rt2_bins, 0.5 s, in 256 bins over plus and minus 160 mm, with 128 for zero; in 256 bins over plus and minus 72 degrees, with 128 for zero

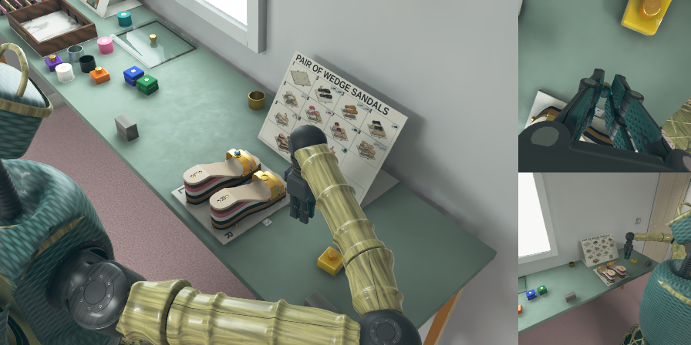R 574 -343 101, 1 0 -100, -100 0 -1, 13. Base. Camera -229 -795 1138, 58 42 -70, 59 -81 0

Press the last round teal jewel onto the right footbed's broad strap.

0 160 216 140 128 128 128 242 128 128 128
